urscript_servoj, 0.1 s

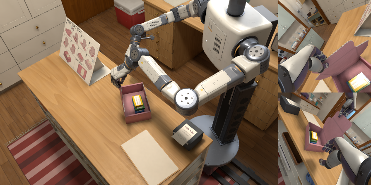R joints -2 53 -5 106 91 -56 -50, 468 -289 976, 14 22 -97, 54 80 26, 34, tips 15 23 124, 21 71 125, 4 72 125, -12 72 122, -27 74 109. L joints 75 10 -77 88 38 -79 61, 611 -78 1106, 8 -1 -100, -97 24 -7, 0, tips 15 -37 124, 21 -52 126, 4 -51 125, -12 -49 122, -28 -50 110. Torso joints 830. Base. Camera 732 832 2092, -15 -62 -77, -95 32 -7
servoj([-0.0266, 0.9313, -0.0891, 1.8570, 1.5815, -0.9821, -0.8813]) # right
rq_move(166) # right
set_thumb([0.015, 0.023, 0.124]) # right
set_index([0.021, 0.071, 0.125]) # right
set_middle([0.004, 0.072, 0.125]) # right
set_ring([-0.012, 0.072, 0.122]) # right
set_little([-0.027, 0.074, 0.109]) # right
servoj([1.3007, 0.1717, -1.3364, 1.5335, 0.6626, -1.3866, 1.0624]) # left
rq_move(255) # left
set_thumb([0.015, -0.037, 0.124]) # left
set_index([0.021, -0.052, 0.126]) # left
set_middle([0.004, -0.051, 0.125]) # left
set_ring([-0.012, -0.049, 0.122]) # left
set_little([-0.028, -0.050, 0.110]) # left
set_torso([0.830])
set_base([0.000, 0.000, 0.0000])

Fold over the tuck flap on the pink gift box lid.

servoj([-0.0257, 0.9311, -0.0896, 1.8559, 1.5814, -0.9826, -0.8816]) # right
rq_move(167) # right
set_middle([0.004, 0.071, 0.125]) # right
set_ring([-0.013, 0.071, 0.122]) # right
servoj([1.2610, 0.2180, -1.3902, 1.6763, 0.4528, -1.3711, 1.1836]) # left
set_thumb([0.016, -0.050, 0.119]) # left
set_index([0.020, -0.044, 0.123]) # left
set_middle([0.005, -0.048, 0.124]) # left
set_ring([-0.012, -0.046, 0.120]) # left
set_little([-0.027, -0.049, 0.109]) # left
set_base([0.000, 0.000, -0.0001])
